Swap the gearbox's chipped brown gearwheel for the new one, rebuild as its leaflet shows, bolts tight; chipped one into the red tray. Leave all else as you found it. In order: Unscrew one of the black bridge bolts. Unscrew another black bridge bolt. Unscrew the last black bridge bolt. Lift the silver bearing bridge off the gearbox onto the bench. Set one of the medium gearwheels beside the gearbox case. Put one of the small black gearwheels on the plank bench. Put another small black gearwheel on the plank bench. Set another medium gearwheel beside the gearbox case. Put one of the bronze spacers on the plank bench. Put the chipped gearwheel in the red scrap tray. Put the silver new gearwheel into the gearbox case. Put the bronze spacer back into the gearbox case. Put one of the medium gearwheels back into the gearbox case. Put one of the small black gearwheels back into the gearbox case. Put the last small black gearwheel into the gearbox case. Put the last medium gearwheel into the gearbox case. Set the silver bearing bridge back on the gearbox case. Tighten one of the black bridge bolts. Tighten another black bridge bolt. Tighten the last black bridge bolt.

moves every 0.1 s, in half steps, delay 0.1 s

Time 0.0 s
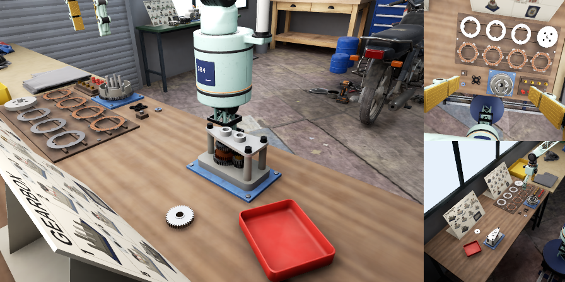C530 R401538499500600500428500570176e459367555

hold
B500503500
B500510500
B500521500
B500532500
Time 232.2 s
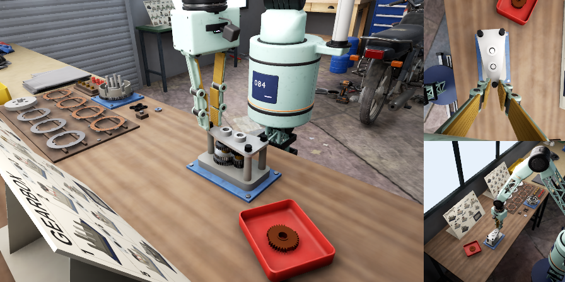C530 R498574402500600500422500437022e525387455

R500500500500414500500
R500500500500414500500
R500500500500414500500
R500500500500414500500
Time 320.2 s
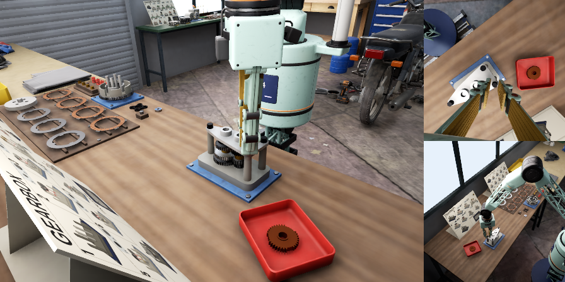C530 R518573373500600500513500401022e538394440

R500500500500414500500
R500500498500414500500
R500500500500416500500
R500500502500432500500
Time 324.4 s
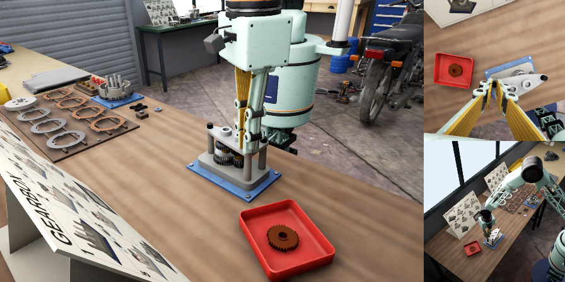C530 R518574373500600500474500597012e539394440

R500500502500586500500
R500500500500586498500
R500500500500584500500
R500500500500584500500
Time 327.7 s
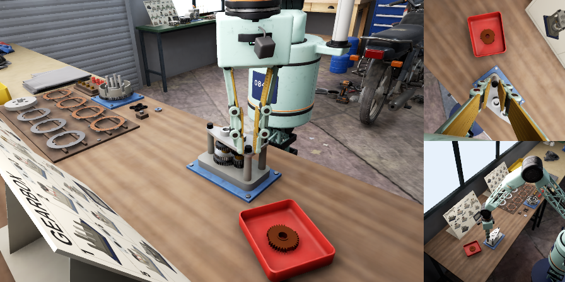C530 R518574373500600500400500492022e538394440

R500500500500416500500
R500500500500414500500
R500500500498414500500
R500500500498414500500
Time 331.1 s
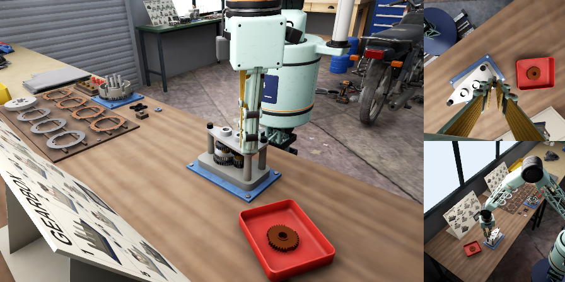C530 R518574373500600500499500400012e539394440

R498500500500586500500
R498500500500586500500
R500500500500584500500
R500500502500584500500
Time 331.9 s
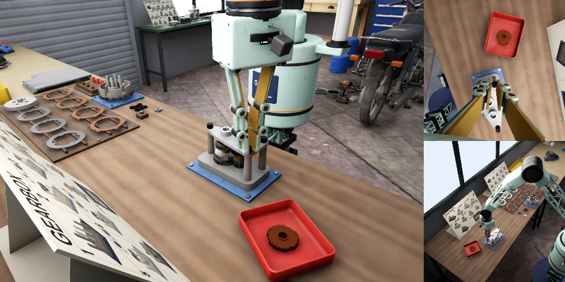C530 R518574373500600499405500469012e539394440

R500500502500586500500
R500500502500584500500
R500500502500584500500
R500500502502586500500
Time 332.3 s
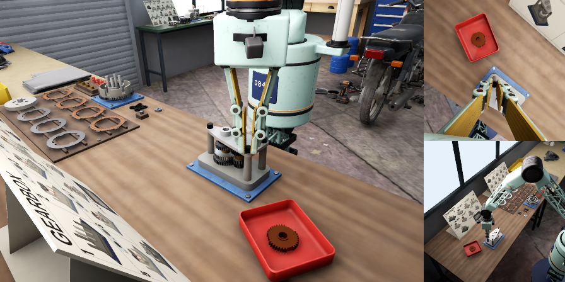C530 R518574373500600499405500530012e539394440

R500500502500586500500
R500500502500586498500
R500500502500586498500
R500500500502586500500
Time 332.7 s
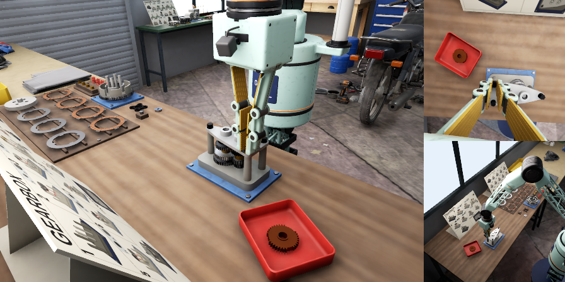C530 R518574373500600499440500580012e539394440

R500500500502584500500
R500500500500586500500
R500500502498586498500
R500500502500586500500
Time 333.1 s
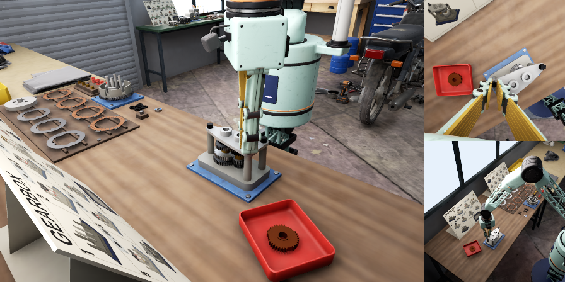C530 R518574373500600500497500600012e539394440

R500500500502586500500
R500500500502584500500
R500500500500584498500
R500500500498586498500
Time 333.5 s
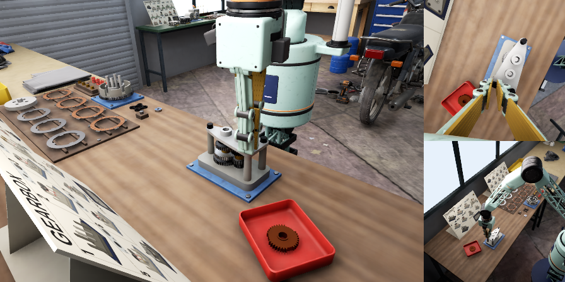C530 R518574373500600501556500583012e539394440

R500500500500576500510
R500500500500544502500
hold
hold
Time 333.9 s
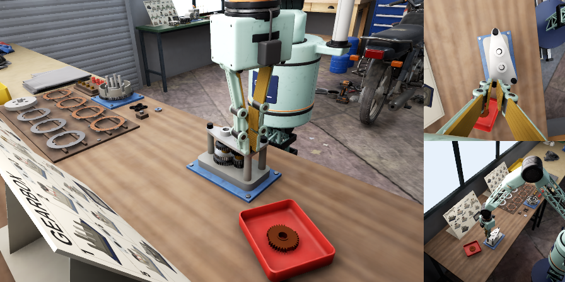C530 R518574373500600500589500546013e538394440

hold
hold
R500500500500490500500
R500500500500460500500
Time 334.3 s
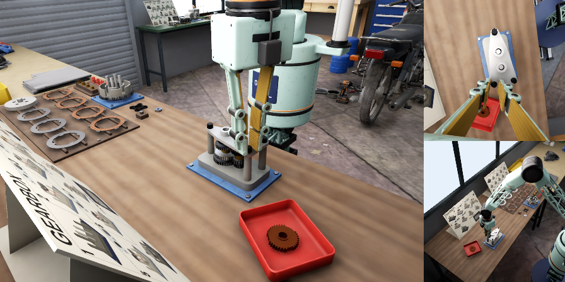C530 R518574373500600499589500546022e539394440

R500500500500430500500
R500500500500414500500
R500500500500412500500
R500500500500414500500
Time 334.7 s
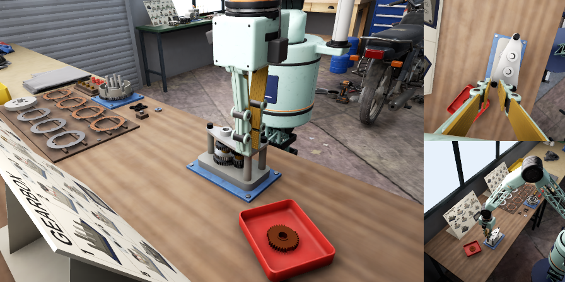C530 R518574373500600500556500583022e538394440

R500500500500416500500
R500500500500414500500
R500500500500414500500
R500500500500414500500
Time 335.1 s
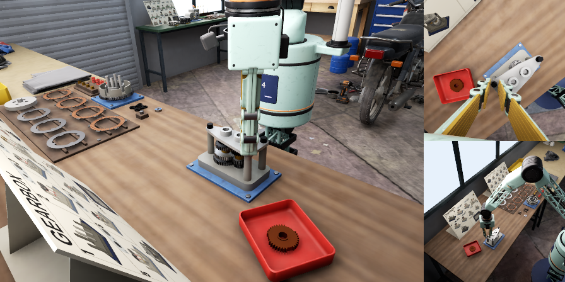C530 R518574373500600500498500600022e538394440

R500500500500414500500
R500500500500414500500
R500500500500416500500
R500500500500416500500
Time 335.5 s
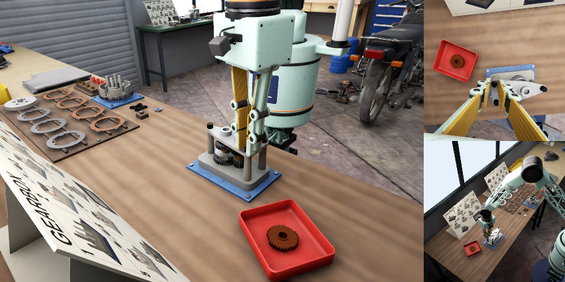C530 R518574373501600500440500580022e538394440

R500500500500414500500
R500500500500414500500
R500502500498414500500
R500500500498416500500
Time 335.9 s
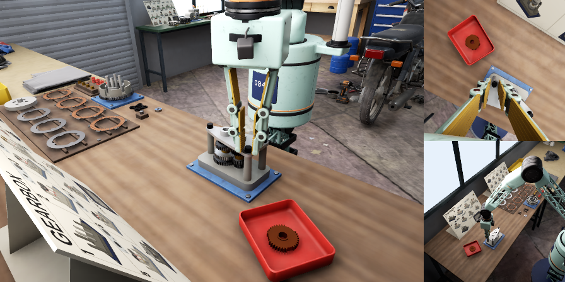C530 R518574373501600500405500531022e538394440

R500500500500414500500
R500500500500414502500
R500500500500414500500
R500500502500416500500
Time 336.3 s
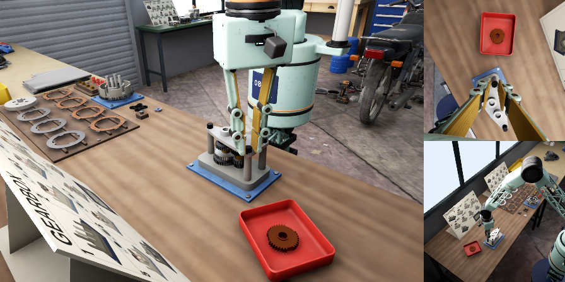C530 R518574373500600500405500469022e539394440

R498500500500416500500
R500500500500414500500
R500500500500414500500
R500500500500414500500
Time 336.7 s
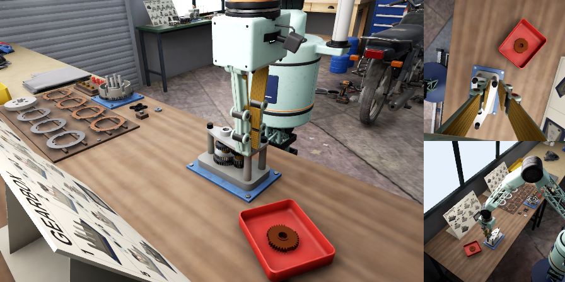C530 R518574373500600500440500420022e538394440

R500500500500414500500
R500500500500416500500
R500500500500416500500
R500500500500414500500
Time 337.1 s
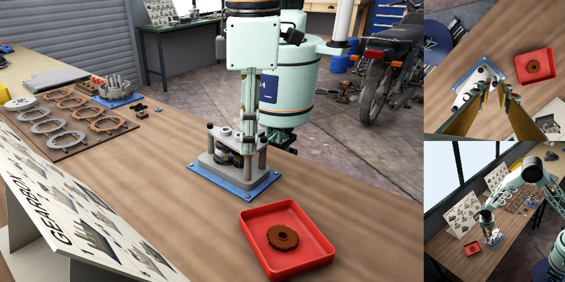C530 R518574373500600500498500400022e538394440

R500500500500414500500
R500500500498414500500
R500500500500416500500
R500500500500416500500
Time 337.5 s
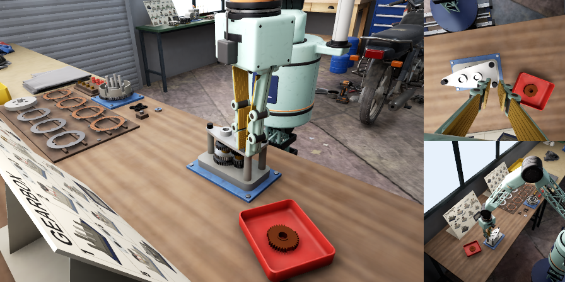C530 R518574373500600500556500417022e539394440

R500500498500430500500
R500500500500462500500
hold
hold
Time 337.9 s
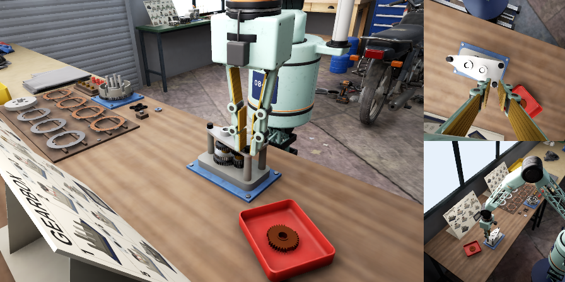C530 R518574373500600500584500446022e539394440

R500500500500502500478
hold
hold
hold
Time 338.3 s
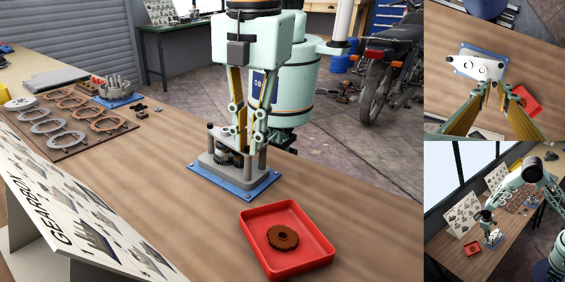C530 R518574373500600500584500445014e539394440

hold
hold
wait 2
R500500500500534500500
R500500500500568500500
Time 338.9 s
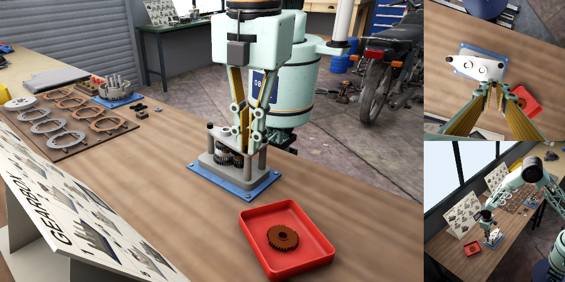C530 R518574373500600500583500444012e539394440

R500500500500584500500
R498500500500586500500
R498500500500586500500
R498500500500586500500
